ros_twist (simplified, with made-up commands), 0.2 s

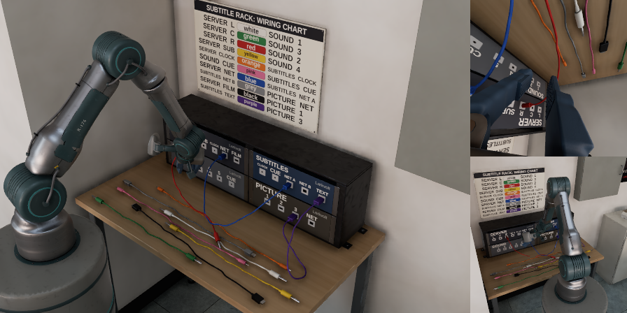R 579 -85 161, 44 43 -79, -55 82 15, 30. Base. Camera -738 -980 1170, 76 40 -52, 46 -89 -1

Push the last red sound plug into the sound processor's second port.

twist: {linear: {x: 0.066, y: 0.124, z: -0.185}, angular: {x: -0.12, y: 0.21, z: 0.44}}
gripper: {position: 0.030}
cmd_vel: {linear: {x: 0.000, y: 0.000}, angular: {z: 0.00}}
